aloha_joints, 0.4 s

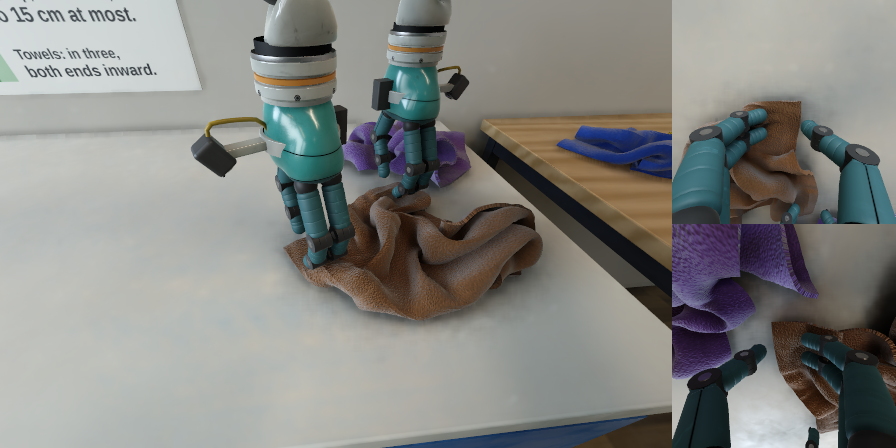R joints 80 39 -76 75 84 -80 -147, 530 -129 848, -1 0 -100, -95 -32 1, 38, tips 0 -28 145, 12 27 147, -12 27 146. L joints 90 30 -89 93 -95 74 107, 415 0 847, 0 0 -100, 91 42 1, 37, tips 0 28 145, 12 -27 147, -12 -27 147. Torso joints 485. Base. Head -6 40. Camera 193 -8 1051, 76 -8 -64, -10 -100 0
[1.571, 0.520, -1.546, 1.624, -1.654, 1.285, 1.863, 0.29, 0.000, 0.028, 0.145, 0.012, -0.027, 0.147, -0.012, -0.027, 0.147, 1.403, 0.682, -1.326, 1.302, 1.463, -1.392, -2.558, 0.30, 0.000, -0.028, 0.145, 0.012, 0.027, 0.147, -0.012, 0.027, 0.146, 0.485, 0.000, 0.000, 0.000, -0.100, 0.701]

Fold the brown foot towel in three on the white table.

[1.565, 0.516, -1.550, 1.616, -1.659, 1.280, 1.859, 0.30, 0.000, 0.028, 0.145, 0.012, -0.027, 0.146, -0.012, -0.027, 0.147, 1.393, 0.675, -1.325, 1.288, 1.459, -1.380, -2.562, 0.30, 0.000, -0.028, 0.145, 0.012, 0.027, 0.147, -0.012, 0.027, 0.146, 0.485, 0.000, 0.000, 0.000, -0.099, 0.701]
